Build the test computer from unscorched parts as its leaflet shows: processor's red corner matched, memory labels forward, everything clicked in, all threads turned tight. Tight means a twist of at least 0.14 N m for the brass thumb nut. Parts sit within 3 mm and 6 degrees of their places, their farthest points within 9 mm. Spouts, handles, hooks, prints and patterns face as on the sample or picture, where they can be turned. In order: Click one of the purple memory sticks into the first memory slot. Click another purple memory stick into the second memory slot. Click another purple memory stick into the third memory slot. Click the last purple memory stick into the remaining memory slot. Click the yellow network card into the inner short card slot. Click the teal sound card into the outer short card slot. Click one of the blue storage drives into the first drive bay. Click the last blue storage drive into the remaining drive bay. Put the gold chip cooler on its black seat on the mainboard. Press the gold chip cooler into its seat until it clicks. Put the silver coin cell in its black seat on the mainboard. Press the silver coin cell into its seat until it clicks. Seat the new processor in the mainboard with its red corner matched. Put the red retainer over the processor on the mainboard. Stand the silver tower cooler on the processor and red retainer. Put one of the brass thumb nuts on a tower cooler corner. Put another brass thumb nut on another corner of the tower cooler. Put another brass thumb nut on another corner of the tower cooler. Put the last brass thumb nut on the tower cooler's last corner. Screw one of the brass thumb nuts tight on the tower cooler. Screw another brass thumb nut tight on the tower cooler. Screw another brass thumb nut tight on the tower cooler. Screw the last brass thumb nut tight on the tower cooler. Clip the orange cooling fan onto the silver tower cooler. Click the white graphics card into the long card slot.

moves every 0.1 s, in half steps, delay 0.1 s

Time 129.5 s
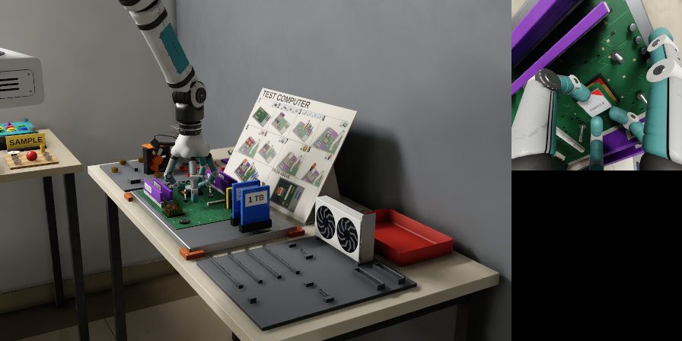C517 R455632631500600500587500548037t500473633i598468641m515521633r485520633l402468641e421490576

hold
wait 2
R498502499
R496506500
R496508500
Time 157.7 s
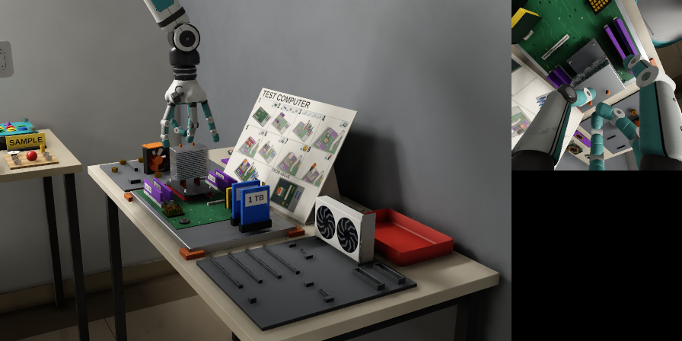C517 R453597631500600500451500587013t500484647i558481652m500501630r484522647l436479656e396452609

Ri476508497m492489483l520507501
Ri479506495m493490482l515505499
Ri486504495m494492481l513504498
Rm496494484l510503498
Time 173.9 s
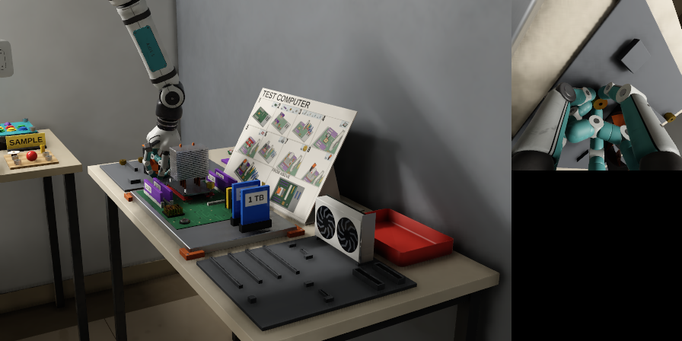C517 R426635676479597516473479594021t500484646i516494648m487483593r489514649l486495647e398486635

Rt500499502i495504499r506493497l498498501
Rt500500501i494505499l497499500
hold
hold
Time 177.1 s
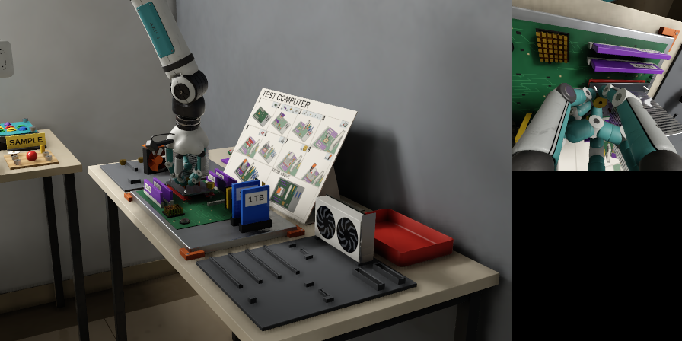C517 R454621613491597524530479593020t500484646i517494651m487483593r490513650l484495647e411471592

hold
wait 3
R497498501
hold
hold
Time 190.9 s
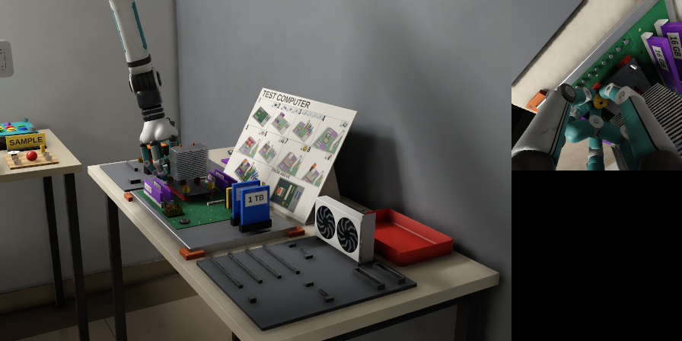C517 R438625640522597487537479409024t500484647i521495650m487483593r486516651l484495647e396468628

Ri505497500r497506500
Ri505498500r498506500
Ri504498499r498505500
Rr499503499
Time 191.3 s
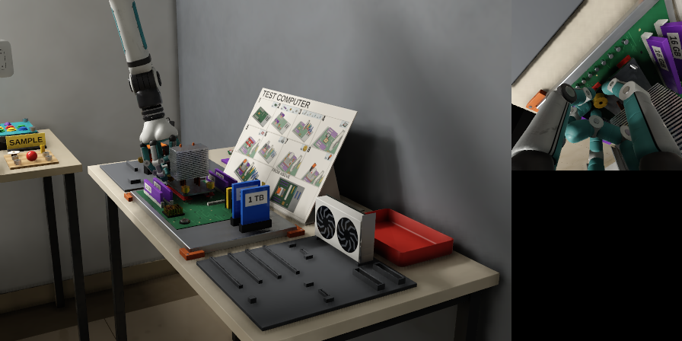C517 R438625640522597487537479409028t500483647i526492650m487483593r483522650l484495647e396468628

Ri501500498
Ri499500498r500500498
Ri498501498r501498498
Rr502498498
R499496497
R498482499
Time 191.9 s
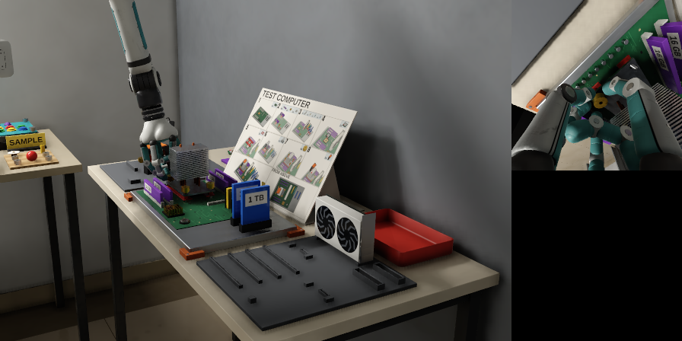C517 R438625640522597487537479409028t500483647i525492647m487483593r484522648l484495647e396468628

R496468505
R485456528500498500500
R470450559
R458462587500496500500
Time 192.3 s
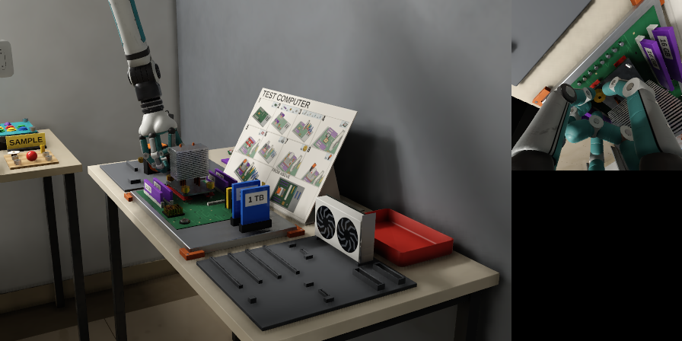C517 R436617644522597487538479410028t500483647i525492647m487483593r485522647l484495647e390461631

R450478605
R448484611500496500500
R446484610500496500500
R447484608500496500500
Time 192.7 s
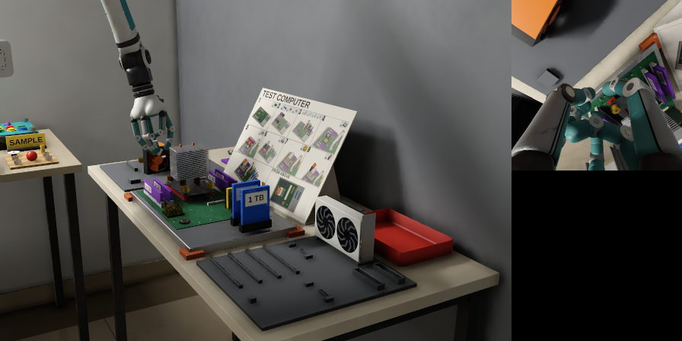C517 R425612668523596487540479411028t500483647i525492647m487483593r485522647l484495647e378461642

R449484609501496503500
R449484609501496503500
R449486609502496501500
R450492607502496501500
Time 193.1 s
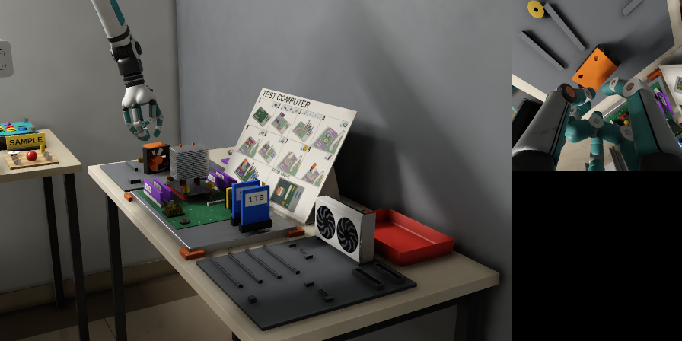C517 R413609693523597488543479412028t500483647i525492647m487483593r485522647l484495647e368465652

R452504601500496500500
R460532585500496500500
R469562563
R484578535503498499500
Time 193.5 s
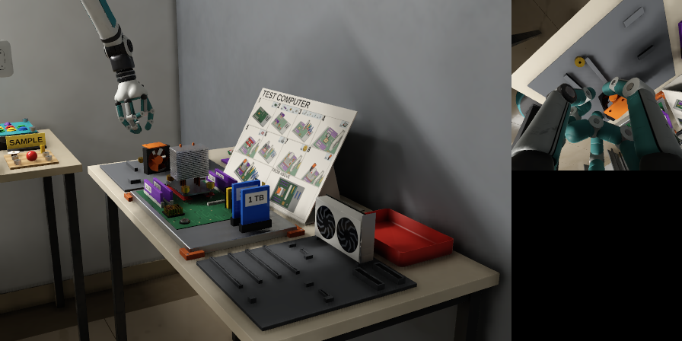C517 R404611713523597488545478414028t500483647i525492647m487483593r485522647l484495647e363474659

R492580514
R497564501
R501542498
R501518496
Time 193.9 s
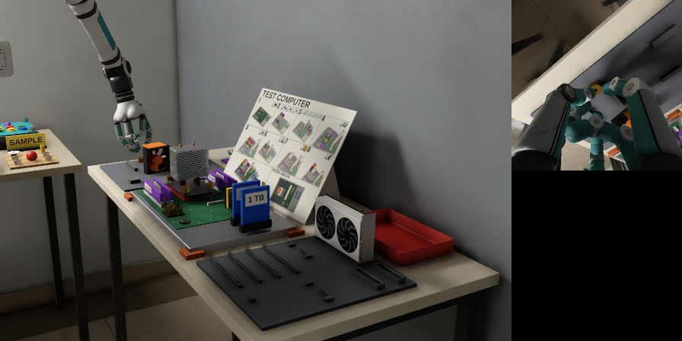C517 R402628718523597488546478414028t500483647i525492647m487483593r485522647l484495647e362490664

R500504496
hold
hold
R501506498
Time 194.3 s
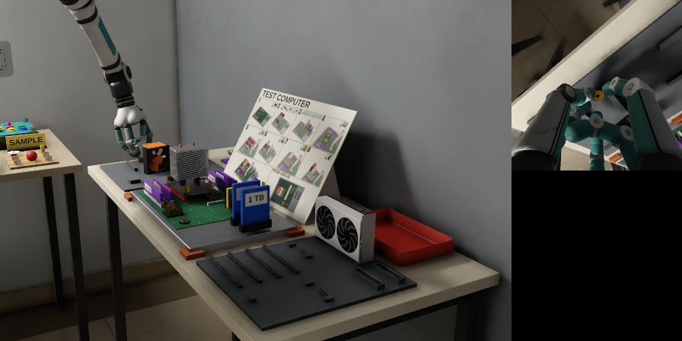C517 R402631718524597489546479414028t500483647i525492647m487483593r485522647l484495647e362492664

R500514500
R500520500
R499518497
R500510496
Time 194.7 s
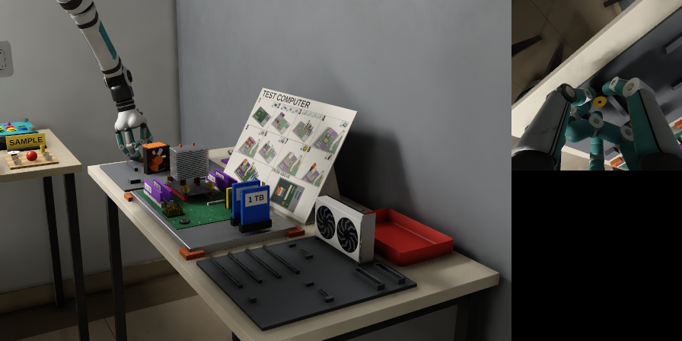C517 R402635719524597489546479414027t500484647i525492647m487483593r485522647l484495647e363496665

hold
Rt500499500
hold
Ri494502500r503495501
Rt500499500l500499499
Ri494502500
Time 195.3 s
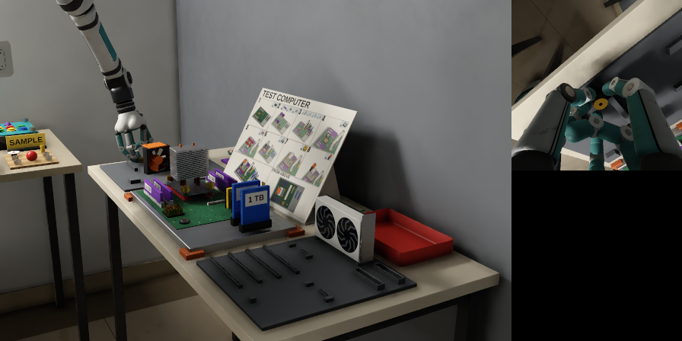C517 R402635719524597489546479414026t500484646i523493647m487483593r486520648l485495647e363496665

Ri494502500r503495500
Ri494502500r503495500
Ri494502500r504495500l500500501
Rt500500501i494502500r504494499
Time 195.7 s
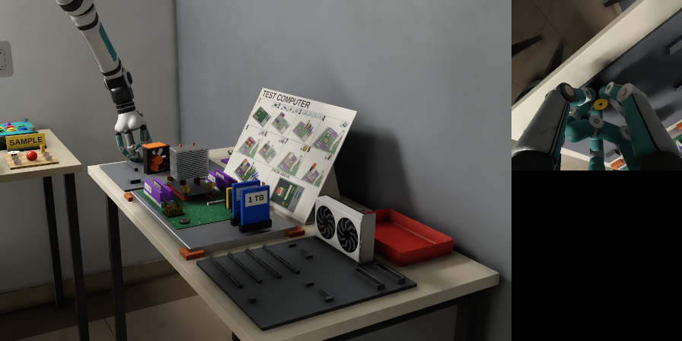C517 R402635719524597489546479414022t500484646i517495648m487483593r488515649l485494646e363496665

Rr505494498
Rt500501501i494502499r507493497
Rt500502500i492502498
Rt500501499
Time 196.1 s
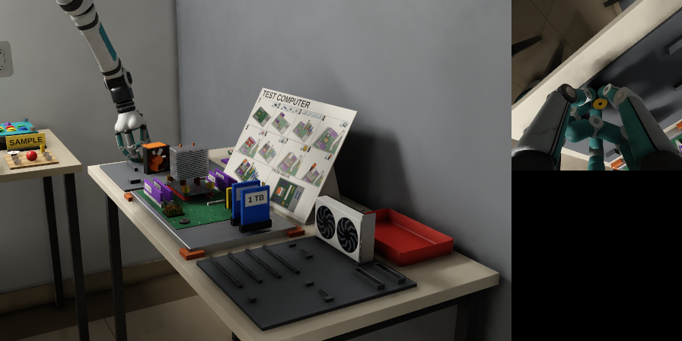C517 R402635719524597489546479414019t500486647i515494650m487483593r489513650l485494647e363496665

Ri492503497
Rt500498500
R499498497
R499484497
R501464498
R501434498
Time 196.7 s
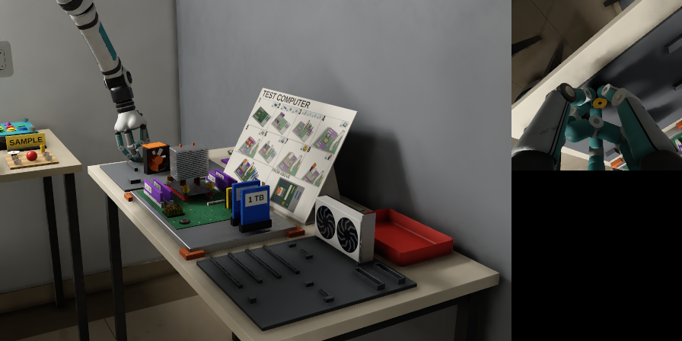C517 R402634718524597489546479414020t500484647i515493651m487483593r489513650l485494647e363495665

R503412493
R515404478499504502500
R529412458499508502500
R550438433500512500500
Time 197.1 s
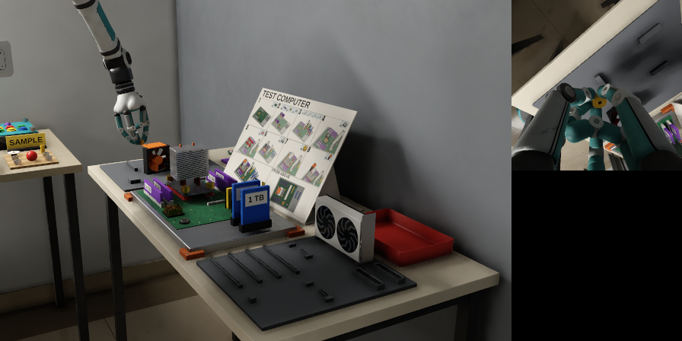C517 R403617717523597489545479413020t500484647i515493651m487483593r490513650l485494647e363480661

R564466413500516500500
R572488404500518500500
R573502400498518499500
R575508396498518499500
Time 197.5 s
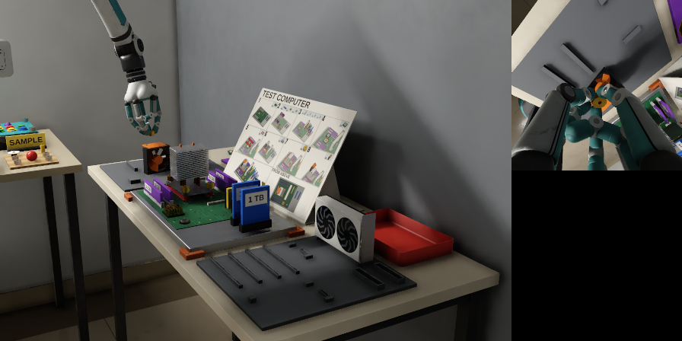C517 R419609696521597486534480408020t500484647i515493651m487483593r490513650l485495647e373467650

R575510396500520500500
R573510395500520500500
R574508398500518500500
R574508398498518499500
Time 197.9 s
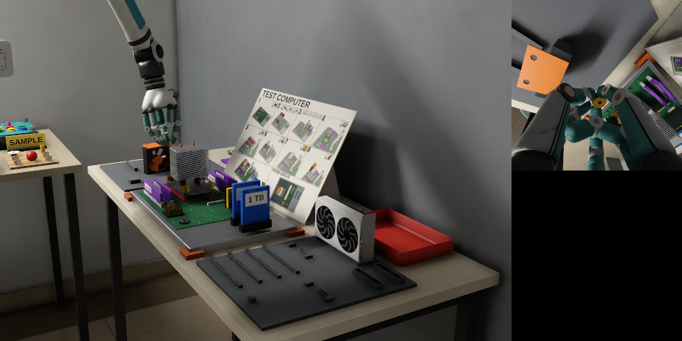C517 R435611674519597483520480404020t500484647i515493651m487483593r490513650l485495647e385467640

R574510398498518499500
R567518406501518498500
R556528421501516498500
R533534453
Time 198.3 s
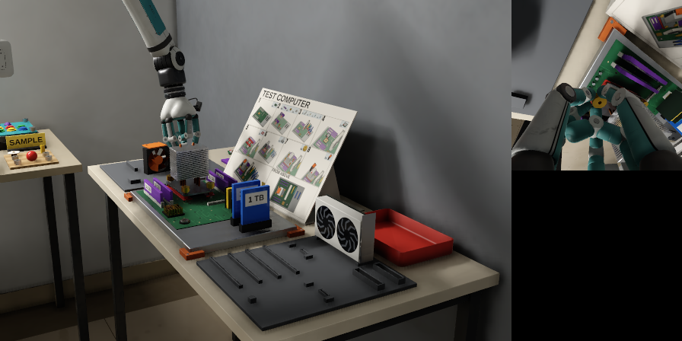C517 R451615652516597481506480402020t500484647i515493651m487483593r490513650l485495647e396470630

R512532481498502499500
R501518496
hold
R498498499
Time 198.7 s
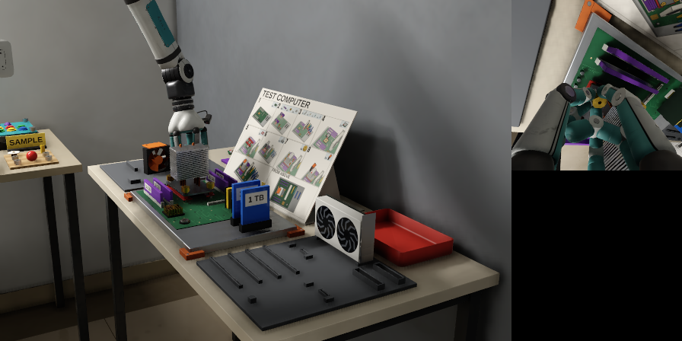C517 R454621648516597480504479402020t500484647i515493651m487483593r490513650l485495647e398474630

hold
hold
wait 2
R498500499
hold
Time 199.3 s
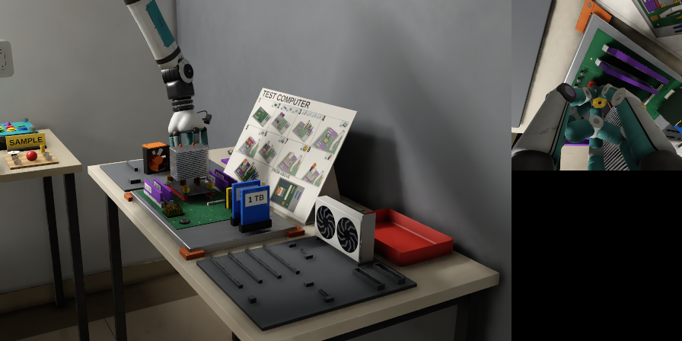C517 R454621648516597480504479402020t500484647i515493651m487483593r490513650l485495647e398474630

hold
hold
R501504498
R501510496
R500512496503502499500
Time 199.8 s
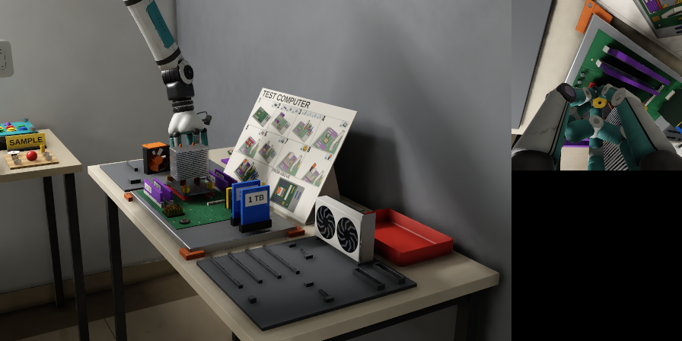C517 R454623648516597480504479402020t500484647i515493651m487483593r490513650l485495647e399476630

R499512497
R499506497500500500500
hold
hold
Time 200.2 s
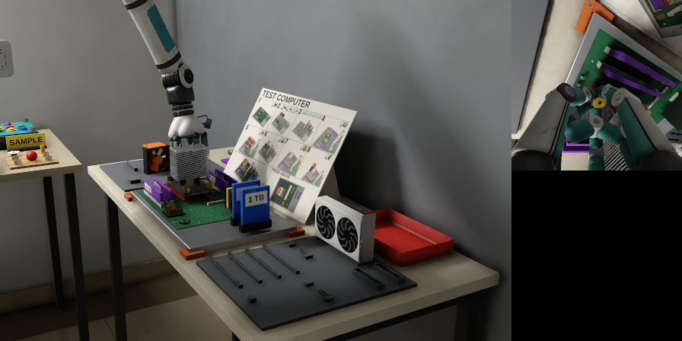C517 R454624648516597480503479402020t500484647i515493651m487483593r489513650l485495647e399477630

Ri506499500r497505500
hold
Ri506499500r497505500
Ri506499500r497505500
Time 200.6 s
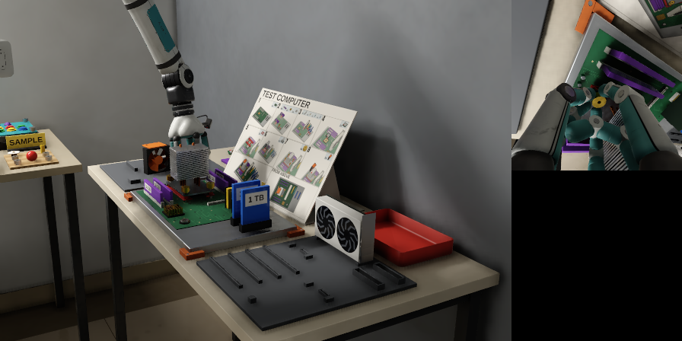C517 R454624648516597480503479402024t500484647i520492650m487483593r487517650l485495647e399477630

Ri506499500r497505500
Ri506499500r497505500
Ri505499499r498504499
Rr499502499
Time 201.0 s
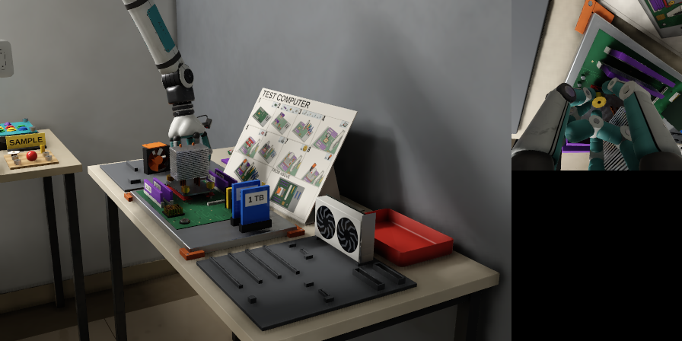C517 R454624648516597480503479402028t500484647i526491650m487483593r484522649l485495647e399477630

Ri501500498r500500498
Ri499500498r501499498
Ri498501498
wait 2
R498486499
R498470499
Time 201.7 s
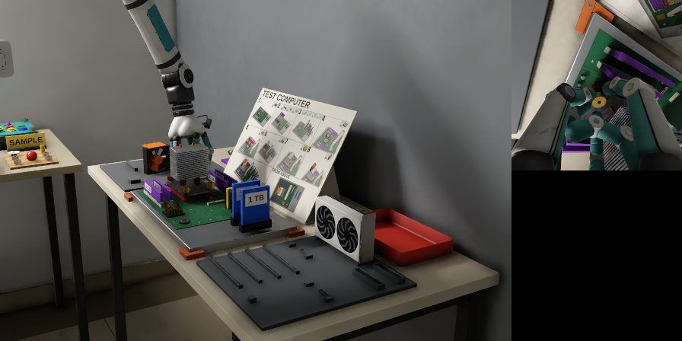C517 R454624648516597480503479402027t500484647i526492647m487483593r485521647l485495647e399476630

R499448497
R499430497
R501422498
R499426497
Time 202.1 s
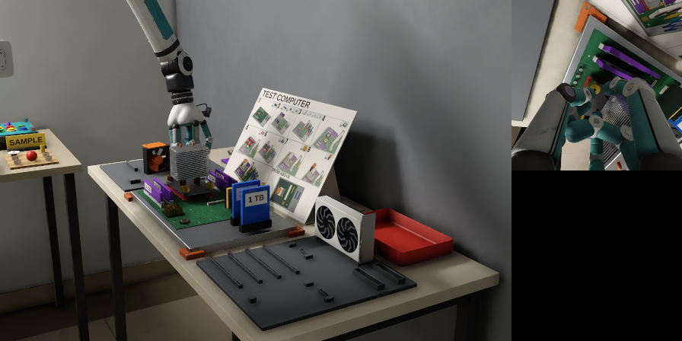C517 R454612648516597480503480402027t500484647i526492647m487483593r485521647l485495647e395465628

R499444497
R499464497
R501482498
hold
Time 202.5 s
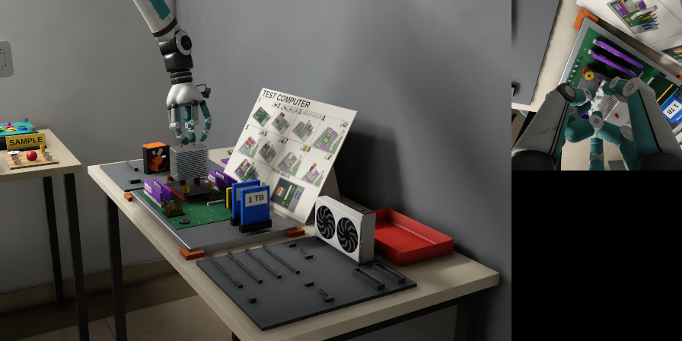C517 R454601648516597480503480402027t500484647i526492647m487483593r485521647l485495647e392459626

hold
R497496503501488503500t500495500i531490506m507510529r503496500l473492507
R493492508502472507500t500491500i582473487m527536553r501499500l417473493
R490490515505454510500t500490500m527537545r498502500l413472484
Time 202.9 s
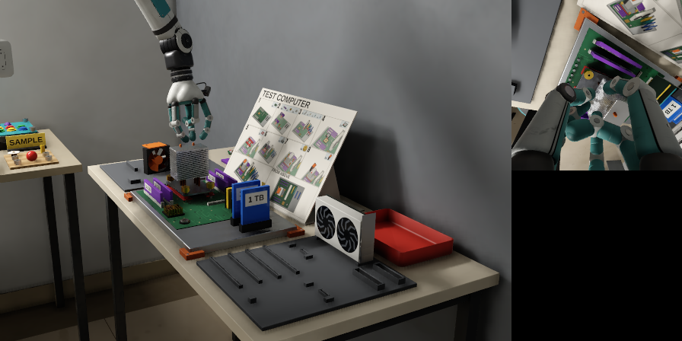C517 R454600649516597482510480403025t500481647i543486652m490487610r486520647l469490652e392458625

R488488521506438513500t500493500
R484484524505430515500i517494488m510514507l477493487
R484484526504428517500i507498494l488496490
R486486525506428517500i507498494l492497493
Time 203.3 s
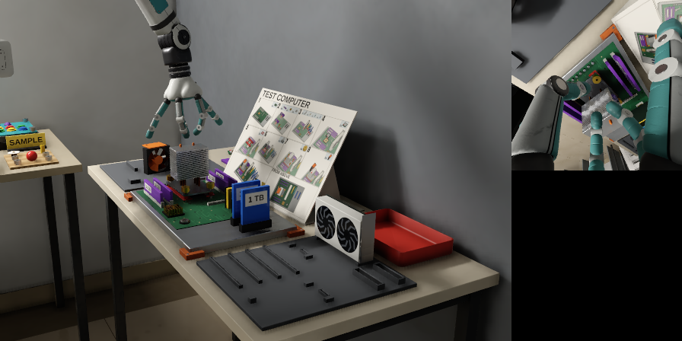C517 R451598654513599490549485414037t500472647i606465635m514519645r484522647l395466636e391456624

R486486525506428517500
R486486525507428516500
R486486520513434510500l499500499
R487488516520442504500
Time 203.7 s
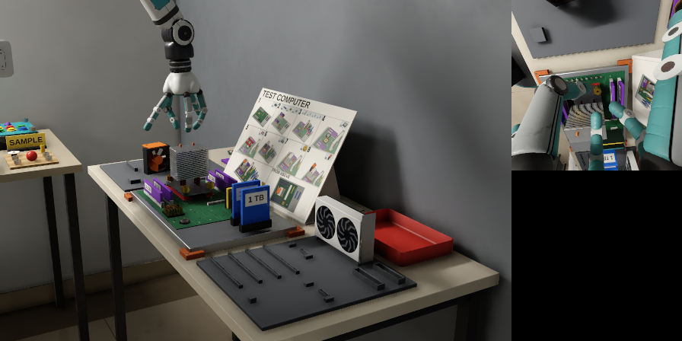C517 R447595661502600501591498459040t500472647i613463629m516522646r483523647l388463629e390454623

R488488515523446501500
R490488515526450499500
R490490515527452498500
R490492513527454498500
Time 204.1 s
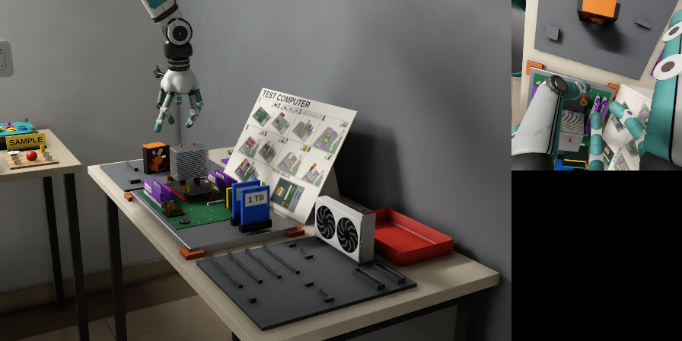C517 R445593665499599517600502493040t500472647i613463629m516522646r483523647l387463629e390452620

R490494513527454498500
R490496515529452498500
R490496515530450499500
R489512517533446498500
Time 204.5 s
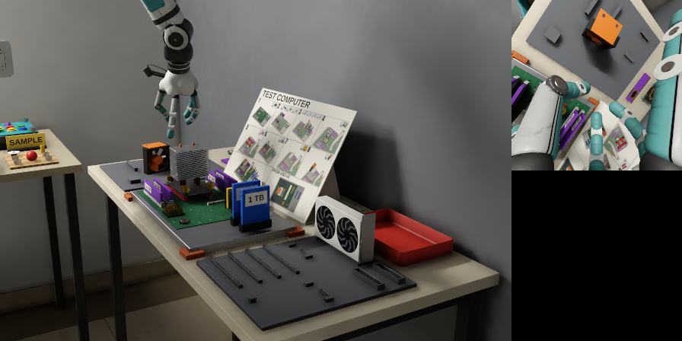C517 R443592669492593535596498528040t500472647i613463629m516522646r483523647l387463629e393453617

R490536520536440497500
R491558518531446497500
R494576510520466497500
R494576504511484500500
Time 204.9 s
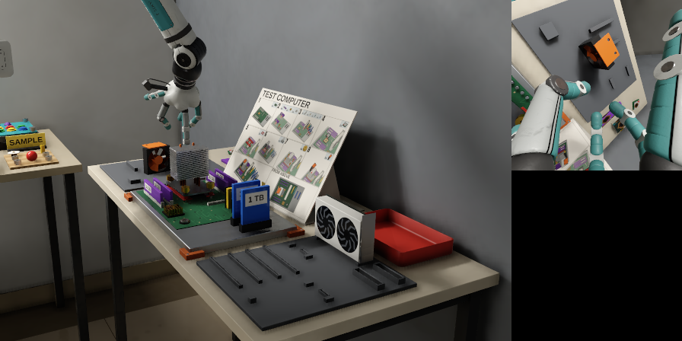C517 R440601674474582550574484565040t500472647i613463629m516522646r483523647l387463629e403470617

R496558500504494500500
R499534497
R499512497
hold
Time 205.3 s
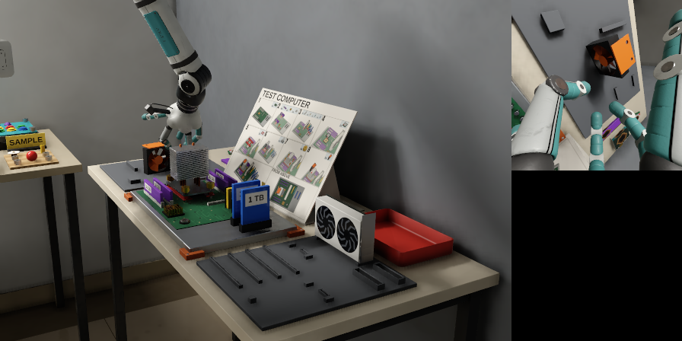C517 R440612675471581552571482568040t500472647i613463629m516522646r483523647l387463629e406477618

hold
R481498471
R471498448
R502498462
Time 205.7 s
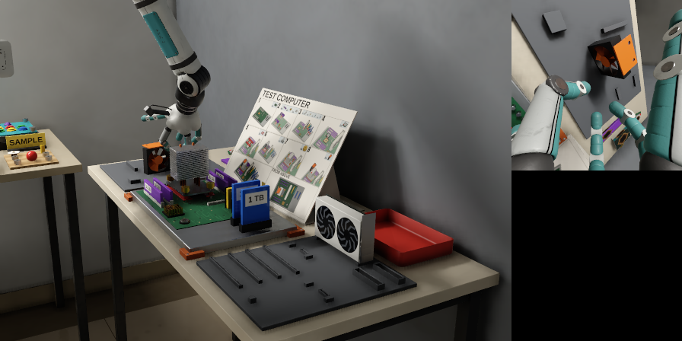C517 R437613671471581551571482568040t500472647i613463629m516522646r483523647l387463629e406474616

R538498496
R543500532
R533498554l497502499
R501498541l496510500
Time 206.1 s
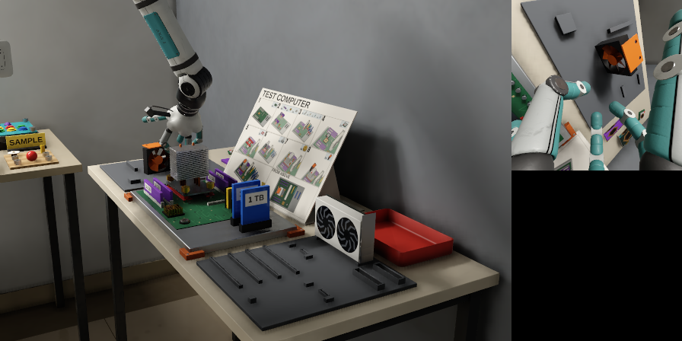C517 R441613670471581551573484566040t500472647i613463629m516522646r483523647l393455630e407478616

R463498507l494507498
R453496467l498502499
R470494445
R509498461
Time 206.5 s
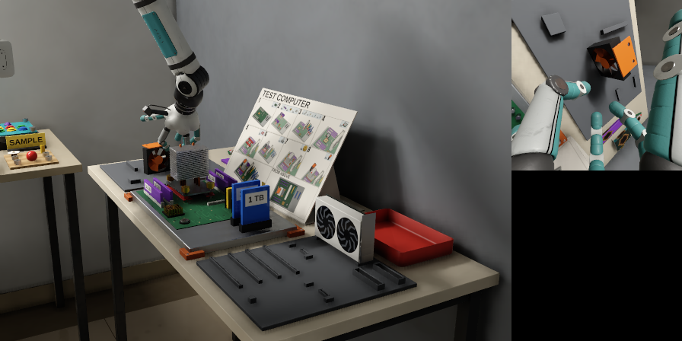C517 R437613673472581551572482567040t500472647i613463629m516522646r483523647l387464629e405475618

R542500493500500500500
R546500531
R530498555l498502499
R499496542
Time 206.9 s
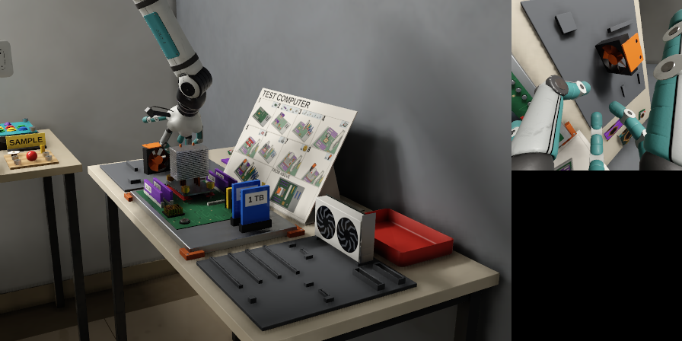C517 R441613670472581551573484566040t500472647i613463629m516522646r483523647l392454630e407478616

R466496510l494509497
R455498467l498503499
R471496443l499501499
R510496459
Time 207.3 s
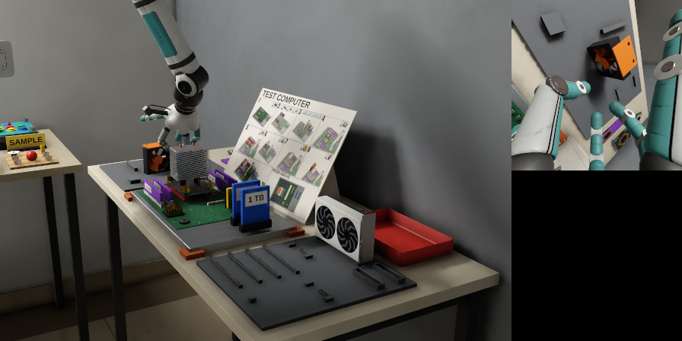C517 R437613671472581551572482567040t500472647i613463629m516522646r483523647l387464629e406474616

R541498494
R543500532
R530500555l498502499
R500498543l497508501
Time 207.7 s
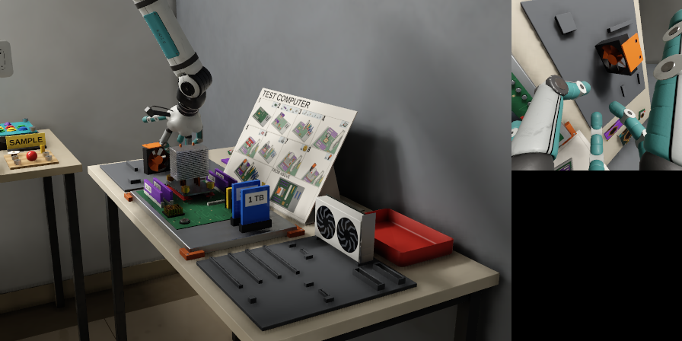C517 R441613670472581551573484566040t500472647i613463629m516522646r483523647l392454629e407477616

R466498510l494509498
R453498467
R471494443l500501500
R512496459l497498497
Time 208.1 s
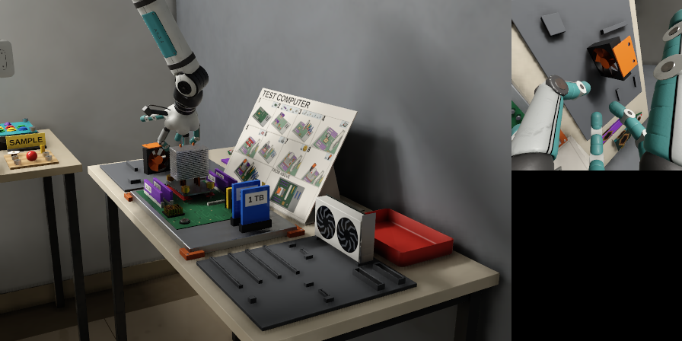C517 R436613671472581551572482567040t500472647i613463629m516522646r483523647l390465632e406474616

R543500493l496498496
R543500532l497499497
R530498555l496502497
R499498542l495508499
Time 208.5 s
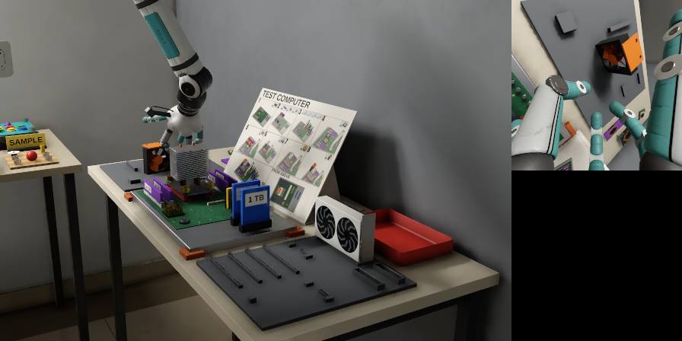C517 R441613670471581551573484566040t500472647i613463629m516522646r483523647l393454631e407478616

R464498510l493508497
R453496467l498503499
R471494443l500501500
R510498459
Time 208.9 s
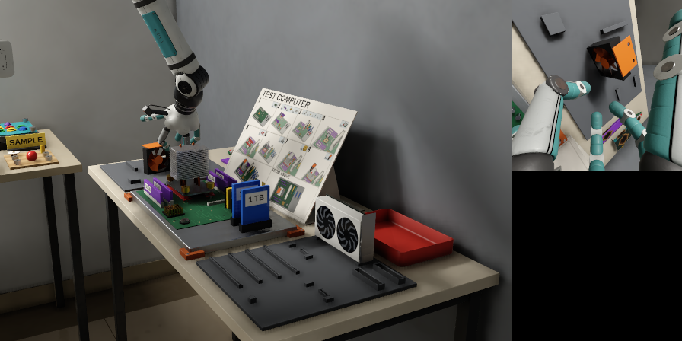C517 R437613673472581551572482567040t500472647i613463629m516522646r483523647l386464629e405475618

R542500493l498498498
R545500533
R530498555l496502498
R499498542l494509498
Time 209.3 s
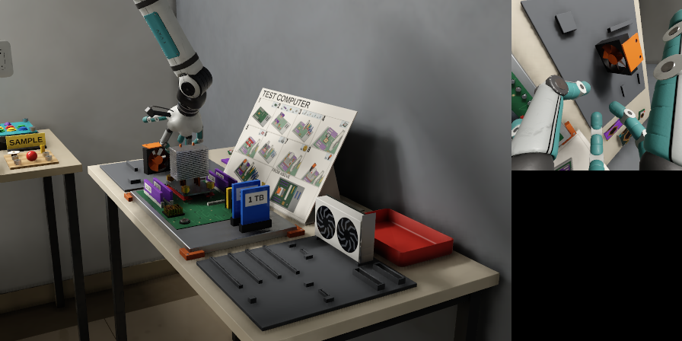C517 R442613672471581551573484566040t500472647i613463629m516522646r483523647l394453631e407479618

R464498510l493508496
R453496467l497502498
R471494443l499500499
R509498461
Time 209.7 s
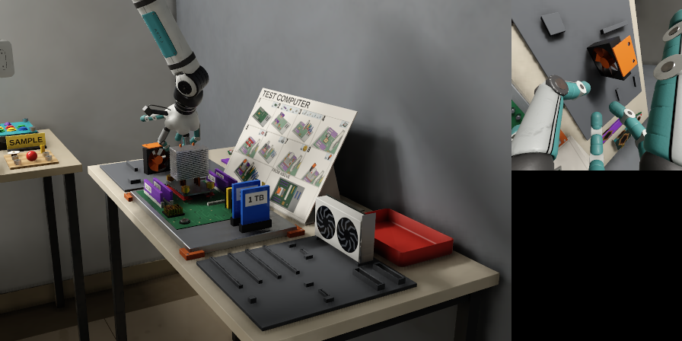C517 R437613671472581551572482567040t500472647i613463629m516522646r483523647l387464629e406474616

R541500494
R545500533
R533498554l498503500
R504498538l496508500
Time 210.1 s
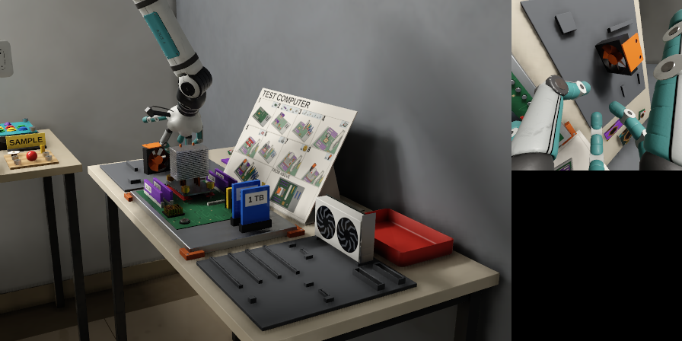C517 R442613672472581551574484566040t500472647i613463629m516522646r483523647l391451628e407479617

R481496510l495512500
R473498492
R487494495
hold
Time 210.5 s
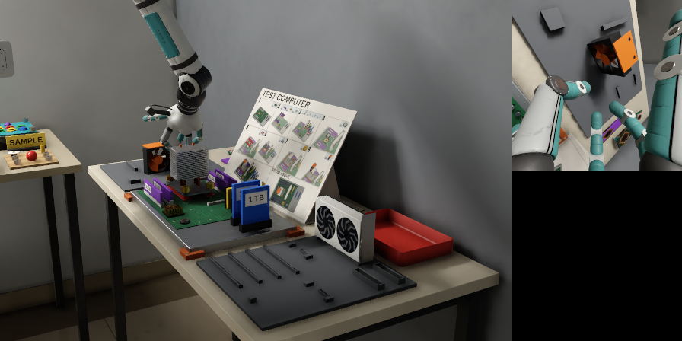C517 R440613675472581552572482567040t500472647i613463629m516522646r483523647l388463630e406477618

hold
R483500472
R474498451
R505496465
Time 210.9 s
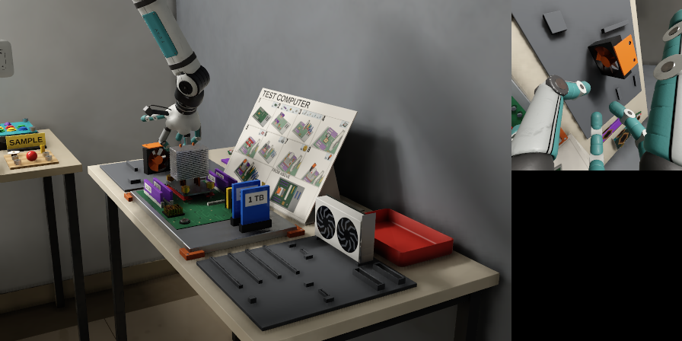C517 R437613671472581551571482568040t500472647i613463629m516522646r483523647l387464629e406474616

R538498496
R543500532
R531498553l497502499
R499498540501494496500
